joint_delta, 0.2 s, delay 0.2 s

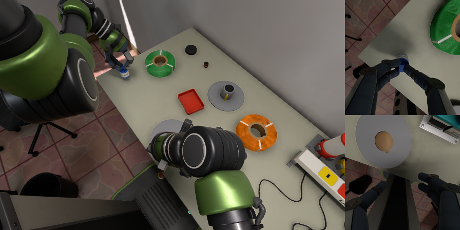R joints -60 -22 109 35 -65 117, 169 46 107, 0 0 -100, 41 -91 0, 62, tips 0 -40 146, 12 39 147, -12 39 147. L joints 65 -8 93 37 -101 68, 262 459 79, 0 0 -100, 65 -76 0, 5, tips 0 10 145, 12 -12 146, -12 -13 146. Torso joints 825. Base. Camera 109 -34 588, 29 35 -89, 77 -64 -1

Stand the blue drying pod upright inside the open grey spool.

R500500500500500500501t500499500i500500501m500500501 L323469579531572669495t500490495i500507497m500509497 B500500500
